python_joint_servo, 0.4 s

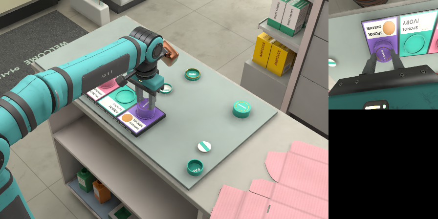R joints -4 -9 111 0 77 4, 557 32 76, 0 0 -100, 0 100 0, 40. Base. Camera -144 -603 1014, 55 44 -72, 64 -77 2
arm.servo_j([-0.065, -0.157, 1.946, 0.000, 1.348, 0.063])
arm.gripper.move(0.040)
base.move(0.000, 0.000, 0.000)

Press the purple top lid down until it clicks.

arm.servo_j([-0.064, -0.121, 1.884, -0.001, 1.381, 0.062])
